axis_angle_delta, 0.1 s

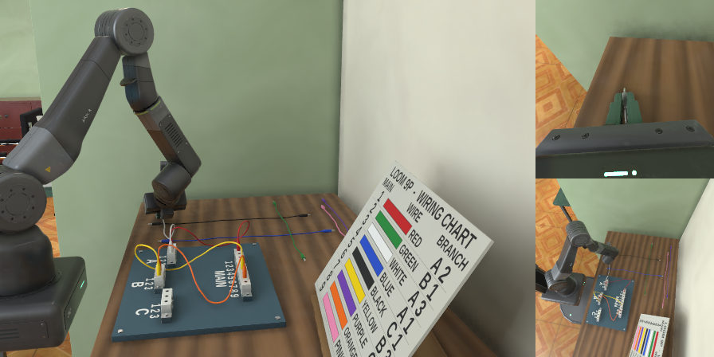R 333 401 15, -18 77 -62, 97 23 0, 7. Base. Camera 428 -1018 479, 15 96 -25, 99 -16 -1

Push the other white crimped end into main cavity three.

position: 0.2 -0.4 0.6; rotation: 0.10 -0.63 -0.77 0.3; gripper: 0.0
base: 0.0 0.0 0.0
